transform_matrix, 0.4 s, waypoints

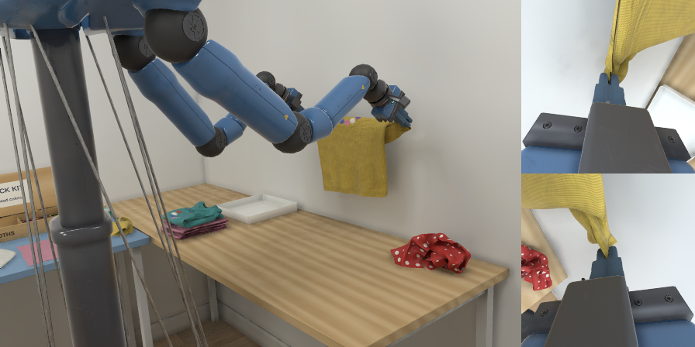R 805 29 1198, 77 16 -61, 60 12 79, 4. L 715 465 1199, 77 16 -62, -61 -12 -79, 3. Base. Camera -156 -1099 1368, 39 90 -20, 91 -41 -7
right matrix: -0.202 0.602 0.773 0.805 0.979 0.121 0.162 0.029 0.004 0.790 -0.614 1.198; gripper: 0.004
left matrix: 0.198 -0.606 0.771 0.715 -0.980 -0.121 0.157 0.465 -0.002 -0.786 -0.618 1.199; gripper: 0.003
base: 0.000 0.000 0.000

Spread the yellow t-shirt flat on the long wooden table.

right matrix: -0.193 0.608 0.770 0.805 0.981 0.120 0.152 0.026 0.000 0.785 -0.620 1.181; gripper: 0.002
left matrix: 0.204 -0.607 0.768 0.714 -0.979 -0.122 0.163 0.464 -0.005 -0.786 -0.619 1.180; gripper: 0.000
